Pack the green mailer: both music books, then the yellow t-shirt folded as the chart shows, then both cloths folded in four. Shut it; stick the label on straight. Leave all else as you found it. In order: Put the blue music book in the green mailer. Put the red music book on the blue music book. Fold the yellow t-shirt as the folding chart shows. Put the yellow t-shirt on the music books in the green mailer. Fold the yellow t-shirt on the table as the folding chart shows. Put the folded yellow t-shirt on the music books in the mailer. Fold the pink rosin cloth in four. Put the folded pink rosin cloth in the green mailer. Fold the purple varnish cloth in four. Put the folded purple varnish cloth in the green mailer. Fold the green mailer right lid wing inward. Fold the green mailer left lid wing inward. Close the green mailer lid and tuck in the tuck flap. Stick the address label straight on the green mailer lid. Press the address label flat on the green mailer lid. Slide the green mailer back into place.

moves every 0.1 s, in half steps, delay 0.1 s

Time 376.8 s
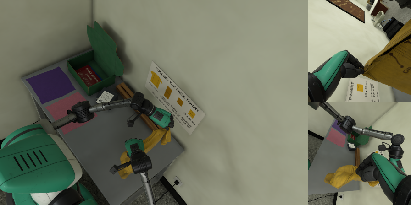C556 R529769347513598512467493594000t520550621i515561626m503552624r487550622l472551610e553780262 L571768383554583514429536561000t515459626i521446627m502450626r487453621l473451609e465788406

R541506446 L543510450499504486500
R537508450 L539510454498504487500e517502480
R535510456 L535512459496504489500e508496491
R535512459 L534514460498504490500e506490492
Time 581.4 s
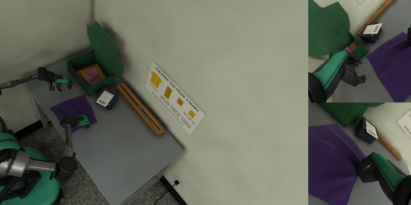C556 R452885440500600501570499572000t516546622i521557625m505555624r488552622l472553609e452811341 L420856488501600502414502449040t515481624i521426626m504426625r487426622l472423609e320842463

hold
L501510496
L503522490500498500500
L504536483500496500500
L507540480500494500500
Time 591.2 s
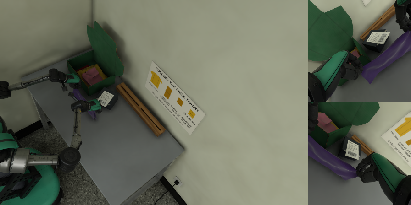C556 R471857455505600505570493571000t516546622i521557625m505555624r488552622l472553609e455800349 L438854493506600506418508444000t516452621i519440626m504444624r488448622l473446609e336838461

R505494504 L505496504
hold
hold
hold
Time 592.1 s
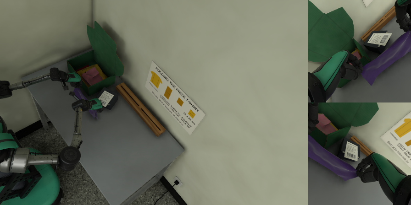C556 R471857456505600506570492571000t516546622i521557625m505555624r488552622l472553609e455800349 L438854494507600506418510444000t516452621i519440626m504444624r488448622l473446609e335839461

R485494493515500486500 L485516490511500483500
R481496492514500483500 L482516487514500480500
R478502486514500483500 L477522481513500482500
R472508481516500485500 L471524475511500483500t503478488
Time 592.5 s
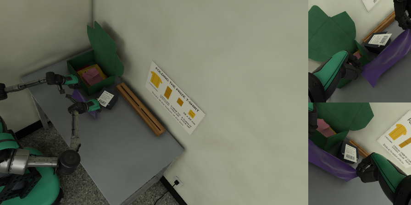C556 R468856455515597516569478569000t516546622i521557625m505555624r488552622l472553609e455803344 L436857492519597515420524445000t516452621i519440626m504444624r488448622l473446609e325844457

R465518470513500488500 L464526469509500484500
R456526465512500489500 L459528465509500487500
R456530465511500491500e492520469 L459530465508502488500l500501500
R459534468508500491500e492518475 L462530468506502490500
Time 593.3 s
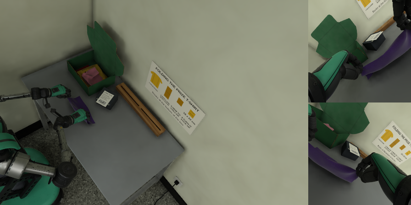C556 R454867442529591530565459564000t516546622i521557625m505555624r488552622l472553609e451812333 L422869480535590525425543449000t516451621i519440626m504444625r488448622l473446609e302850444

R468540476504500495500 L474534478504500495500
R471540478504500495500 L476534479504500495500e468500476
R474536481504500495500 L479530482501500496500
R477530483 L480528483501500496500
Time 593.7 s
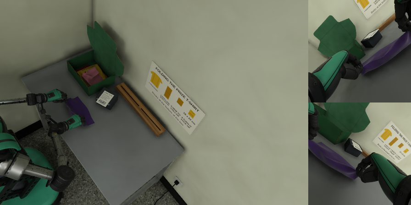C556 R448875437532589532563455563000t516546622i521557625m505555624r488552622l472553609e449817331 L417876476538588527427547450000t516451621i519439626m504444625r488448622l473446609e295850438

R480526486503500497500e494510498 L483522486503500497500i501522491
R483522486504500498500 L483520486503500497500
R485518487503500497500 L485518487m500508496
R485518487501500498500 L488516490501500498500t501479488
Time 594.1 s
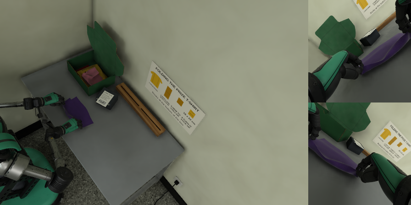C556 R444880434533588534562452562000t516546622i521557625m505555624r488552622l472553609e447819330 L414881473540587528428549451000t519450620i526440626m505447624r488448622l473446609e291850433

R488514492501500498500 L490510494501500498500i494520492r500501500
R492510494501500498500 L493508496501500498500
L497504497
hold
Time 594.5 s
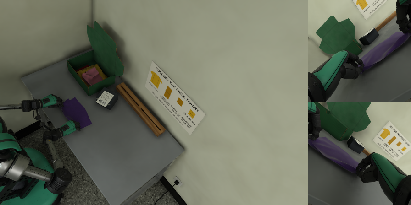C556 R442883433534587535562451561000t516546622i521557625m505555624r488552622l472553609e446821329 L412883471541587529428550451000t518449620i525440626m504448623r488449622l473447609e290850431

Li495521491
hold
L500498500
R502492501 L500492500
R502486501 L500484500
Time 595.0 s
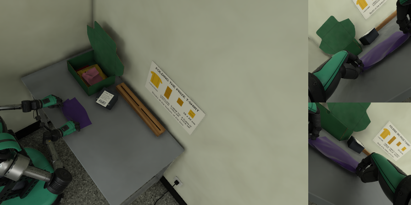C556 R442882433534587535562451561000t516546622i521557625m505555624r488552622l472553609e446820329 L412882471541587529428550451000t517449620i524440626m504448623r488449622l473446609e290850431

R503478503 L502476501
R505472504 L502470501
R505468504 L502466501
R503466503 L500464500
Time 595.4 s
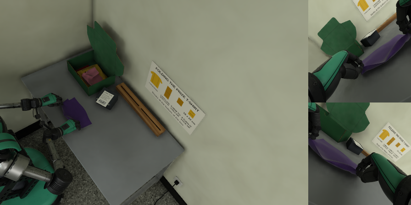C556 R443877433534587535562451561000t516546622i521557625m505555624r488552622l472553609e447819328 L412877471541586529428550452000t517449620i524440626m504448623r488449622l473446609e290850433

R502462501e510482498 L498460499
R500458500e511480496 L497456497
R497458497e508482494 L494458495
R492464494 L491464492
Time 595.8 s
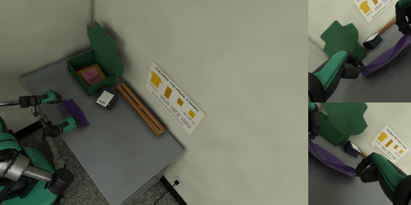C556 R443869433534587535562451561000t516546622i521557625m505555624r488552622l472553609e449815327 L411868471541587529428550452000t517449620i524440626m504448623r488449622l473446609e289849435

R489480491501500498500 L486482488501500498500
R485502487 L482502484
R480520483503500497500 L477520481503500497500
R476528482504500495500 L474528478504500495500
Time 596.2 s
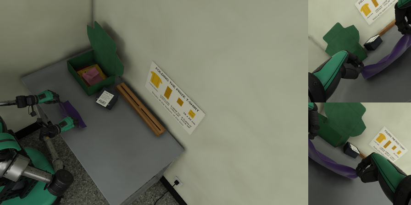C556 R440868431535586536561450561000t516546622i521557625m505555624r488552622l472553609e448816326 L408867468542586530429552452000t517449620i524440626m504448623r488449622l473446609e285848432

R474534481505500497500 L474534478502500494500
R477534483505500497500 L477536481502500494500e473492464
R482534484504500495500 L482536484504500495500
R482534487503500497500 L485534487503500497500
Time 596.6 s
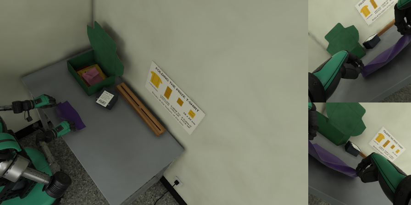C556 R435875427538584539560446559000t516546622i521557625m505555624r488552622l472553609e446820325 L403875464545583532431555453000t517449620i524440626m504448623r488449622l473447609e280846424

R486530488503500497500e493510505 L488530490501500496500
R489524491 L488526492
R492518494501500498500 L491522492501500498500
R492518494501500498500 L492518494
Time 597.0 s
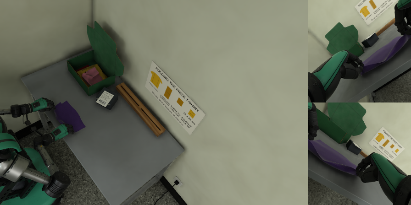C556 R433880425539583540559444558000t516546622i521557625m505555624r488552622l472553609e444822325 L401880462547582533432557454000t517449620i524440626m504448623r488449622l473447609e279845417

R494514495 L494514495
R495510496 L495510496501500498500
L497506497
hold
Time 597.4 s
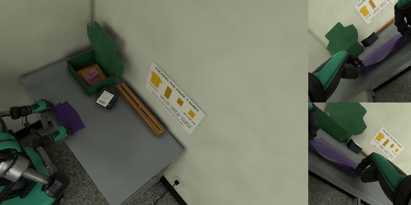C556 R432883424540583540559444558000t516546622i521557625m505555624r488552622l472553609e443823325 L400883461547581533433558454000t517449620i524440626m504448623r488449622l473447609e279845414

hold
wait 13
Rt503522489i499482493m500494498 L502498501t502482490i496520492m501504498r500499500
R503498503t502511495i500489496m500498499r500503500l500503500 L503496503499500502500t500493497i496513495m501500500r500497500l500497500
R503496505499500502500t500494501i501499499m500504501r500508500l500505500 L505494504t498511503i497503498m500494502r500492500l500494500
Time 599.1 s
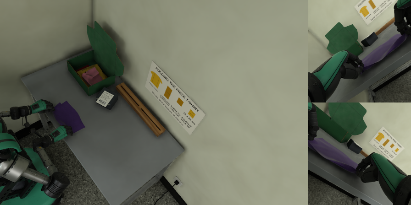C556 R432882424539583540559444558000t515545622i520557626m504555624r488552622l472554609e443823325 L400882461547582533432557454000t517450620i524440626m504448623r488448622l473446609e279845415

R505496507497500503500t500490502i501501499r500507500l500506500 L505492504499500502500t498515504i497502499l500494500
R503496505497500503500t499483502i500507499m500509501r500508500l500508500 L505492504497500503500t498523504i498496499m500487502r500490500l499490500
R503496503497500503500t500489502i500504501m499503501r500503500l500505500 L505492504496500505500t498515503i499499500m500494502r500497500l500496500
R502498501494500508500t500491501i500507501m500506501r500507500l500508500 L502494504495500509500t500510501i500493500m500493501r500493500l500493500
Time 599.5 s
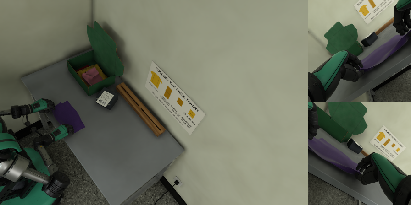C556 R433882426538584539560446559016t515531624i521562625m504562625r488561622l472562609e444822326 L401881462545583532431555453017t515469624i521439625m504437625r488438622l472436609e279846419

R503498500488500511500t500498500i500503500m500503500r500504500 L500496503491500513500t500501500i500498500m500499500r500497500l500497500
R503498500483500517500t500497500i500504500m500504500r500505500l500506500 L502496501487500521500t500502499i500495500m500496499r500495500l500495500
R500496500478500523500t500499500i500501500r500502500l500502500 L502496501484498525500t500500499i500499500m500499499r500499500l500498500
R499498502475500526500t500497500i500503500m500503500r500503500l500503500 L500496500481500528500t500503500i500496500m500496500r500496500l500496500
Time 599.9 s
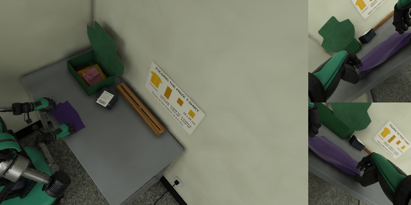C556 R433882425525593526566463566023t515528624i521566625m504566625r488566622l472569609e446820325 L401881462531592523424539448023t515472624i521434625m504434625r488434622l473432609e281846429

R497498500475500526500e517478511 L498498499480500530500m500498500
R497498497476500525500r500502500 L495498496481500528500r500498500l500498500
R492498494478500523500 L492500494482500527500
R488500490479500522500 L489500491482500527500
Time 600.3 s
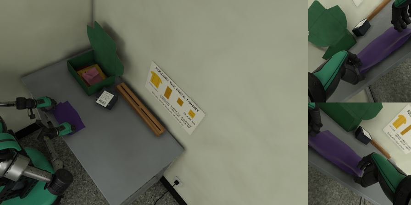C556 R431882424511599512570484570027t515526624i521568625m504568625r488569622l472571609e449816328 L399881461514598511419518444027t515474624i521432625m504432625r488431622l472429609e287848436

R486502488479500522500 L486502488484500525500
R485504490482500518500 L486502488485500521500e524506515
R488502492485500514500t500499500i500501500l500501500 L489502491489500517500t500501500m500499500r500499500e519504511
R494494495489500509500 L495492496492500512500e516502509
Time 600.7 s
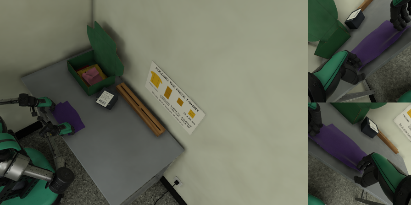C556 R428883421498600499571502571027t515526624i521568625m504568625r488569622l472571609e450815329 L396882458499600500417500444028t515474624i521432625m504432625r488431622l473429609e292849439

R501480498495498506500m500501500r500501500 L498482499i500499500l500499500e515500507
R506466500 L502466504497502503500t500501500
R507456501499498502500 L502458507
R516454506500498500500e511474499 L511454515500502500500
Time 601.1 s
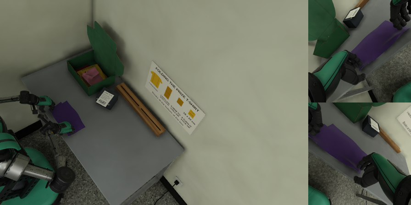C556 R429875421495600496570506572029t515525624i521569625m504569625r488570622l472571609e451812329 L396875459496600498417496445030t515475624i521431625m504431625r488431622l473429609e295850441

R525458514501496498500 L519460521
R540462524503498497500 L532462533503500497500
R549464532504498495500 L540464542504500495500
R546470532504498495500 L540470539502500494500
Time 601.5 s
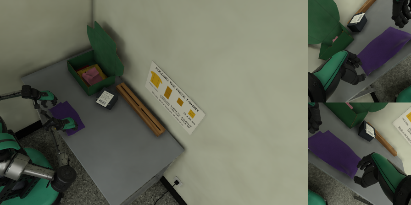C556 R436869425497600498568503573029t515525624i521569625m504569625r488570622l472571609e453807329 L402868465498600500417498445030t515475624i521431625m504431625r488431622l473428609e303850445

R538478527504498495500 L532478530504500495500
R521488515 L517488517503500497500
L506494505
L500498500
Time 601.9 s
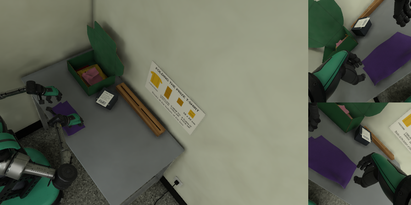C556 R441866429499600500568501573029t515525624i521569625m504569625r488570622l472571609e454806331 L406865469500600501416500445030t515475624i521431625m504431625r488431622l473428609e307849448

hold
Rt500499500i500501500m500501500r500501500l500501500 L502500501
R500500497 L509506508500498500500
R498500496500496500500t500498500l500501500 L521510515t500499500r500501500l500501500
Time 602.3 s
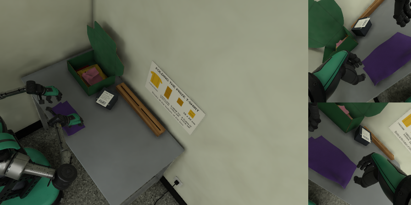C556 R441866429499600500568501573030t515524624i521570625m504570625r488570622l472572609e454806330 L407865470500600501417500445030t515475624i521431625m504431625r488431622l473428609e308849448

R500498494500494500500 L532514524500496500500i500501500
R498498493500492500500i500501500m500501500r500501500l500501500 L538518530500494500500i501500500
R498498493500490500500 L541522532499494502500t501495499i500502500m500501500
R497498492500488500500t500499500i500501500m500501500r500501500l500502500 L539524531499494502500t500499500r500501500l500501500
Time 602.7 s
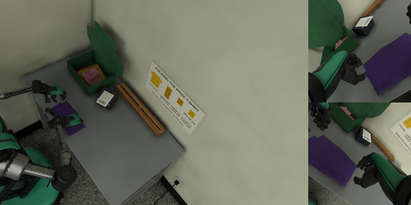C556 R441865428499600500563501577032t515523624i521570625m504571625r488571622l472573609e454805328 L414869475499600500419499442028t515474624i521431625m504431625r488431622l473429609e315849449

R498498490502488501500m500501500l500501500 L532526527500494500500t500496499
R499498489502484501500t500497500i500502500m500502500r500502500l500502500 L524528521500494500500t500502500m500501500
R497494485500478500500m500502500l500502500 L517532514
R498492480500474500500t500497500i500503500m500503500r500503500l500503500 L511538509499496502500
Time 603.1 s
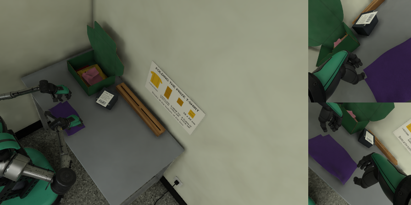C556 R440865425499600500554501584036t515521624i521572625m504573625r488573622l472575609e453803323 L420875480498600500421498439026t515473624i521433625m504432625r488432622l473430609e320849449

R497494482500474500500 L505538504
R497496485500478500500 L502532501
R498496487500482500500 L500528500
R499498489500486500500 L500524500500500500500
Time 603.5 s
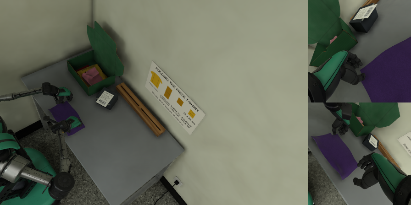C556 R440864422499600500539500592040t514519624i521574625m504575625r487575622l472577609e453800318 L421882481498600499422497438026t515474624i521433625m504433625r488432622l473430609e320849448

R499500492500490500500 L500518500
R500500494499494502500 L499512502
L499506502
R500500500500498500500
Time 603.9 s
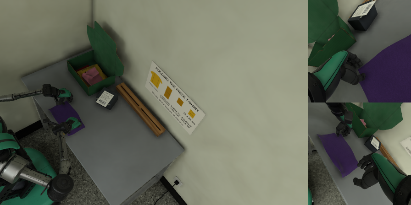C556 R440864421499600500535501594040t514519624i521574625m504575625r487575622l472577609e453799316 L421884481498600499422498438026t515474624i521433625m504433625r488432622l473430609e320849448

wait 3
Lt500500501i500499501
Li500498501
hold
Lt500497500i500501500m500502500r500502500l500503500
L496506499t500495499i500502499m500501500r500506500l500507500
L494506498t501490498i500505499m500502500r500506500
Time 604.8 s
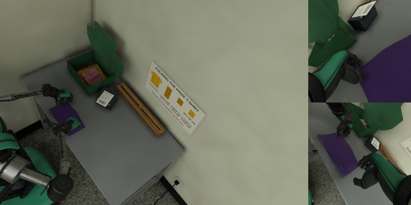C556 R440864421499600500534500594040t514519624i521574625m504575625r487575622l472577609e453799316 L421884481498600499422498438025t515473625i521434626m504434625r488433622l473432609e320849448

L493504496t502483495i500510498m500504499r500505500
L494504495t503476491i500514496m500506498
L494502495t503474488i499516495m500508497r500502500l500502500
L495502496t502481491m500507498r500502500l500503500
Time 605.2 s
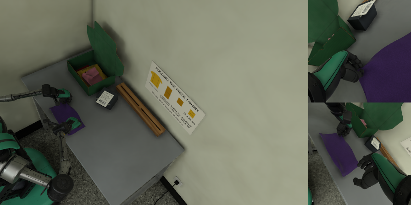C556 R440864421499600500534500594040t514519624i521574625m504575625r487575622l472577609e453799316 L420885480498600499422498438001t517456620i521442623m504439624r488439622l473437609e319849447

L494502498r500503500
L496504499t503482492i500514495m500503500r500503500l500503500
Lt503482491i500516494m500504499r500503500l500503500
L498506499t503481491r500503500
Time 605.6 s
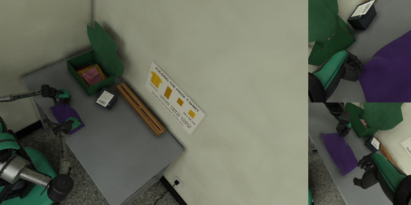C556 R440864421499600500534500594040t514519624i521574625m504575625r487575622l472577609e453799316 L419885480498600499422498438000t516453620i522441624m504444623r488443622l473441609e318850447

Li498517494m501504499l500502500
Lr500502500l500502500
Lt503481490i498518494m500505499
Lt504480489i499518493r500502500l500502500
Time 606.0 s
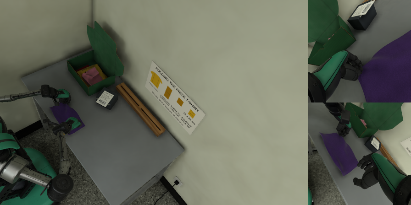C556 R440864421499600500534500594040t514519624i521574625m504575625r487575622l472577609e452799316 L419884479498600499422498438000t515453620i520442625m505445623r488445622l473443609e318850447

R502500501 Lt504479489i500519493m500505498
Lr500502500l500502500
Re503492503 Lt504478489m501505498
L498506499i497519492
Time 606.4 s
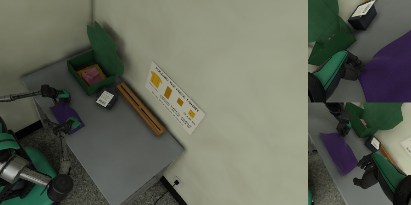C556 R440864421499600500534500594040t514519624i521574625m504575625r487575622l472577609e453798316 L419884480498600499422498438000t516453620i523443625m504445623r488448622l473446609e318850447

L500502497
L498498499499498504500m500506498r500501500l500501500
L496490499499496504500
L496482499497496503500t506479489
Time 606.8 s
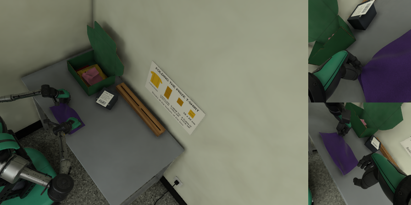C556 R440864421499600500534500594040t514519624i521574625m504575625r487575622l472577609e453798317 L419884479496600498423496437000t513452620i518442626m503446624r488448622l473447609e319850447

L494476498496494505500i502520492
L493474496495494506500t506478489
L487470491492494509500i500521491m501506497r500501500
L481468489490494512500t504478488m501507496l500501500
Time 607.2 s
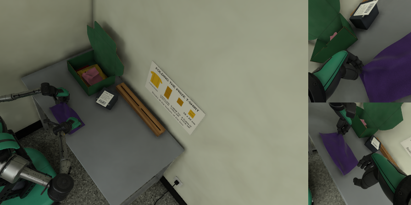C556 R440864421499600500534500594040t514519624i521574625m504575625r487575622l472577609e453798317 L417879478492600494425491434000t515451621i523443626m504445624r488449622l473447609e321849447

L475466486488492514500
L473466485488492514500
L473470482487494512500e508494512
L475476484487496512500e500490524
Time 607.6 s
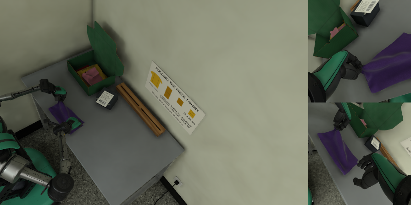C556 R440864421499600500534500594040t514519624i521574625m504575625r487575622l472577609e453798317 L411872474484598485430478432000t513451620i519443626m504445624r488450622l473448609e323849448

L475480484490496512500e499490523
L475482484491496511500
L479484485492496509500
L483488489492496506500
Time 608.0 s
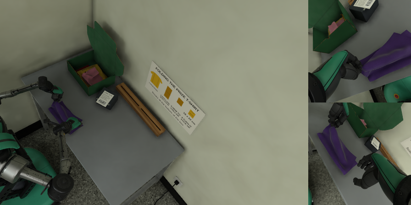C556 R440864421499600500534500594040t514519624i521574625m504575625r487575622l472577609e453798317 L406868471478595478434469432000t513451620i519442626m504445624r488450622l473448609e322848451

L490492494
hold
hold
hold
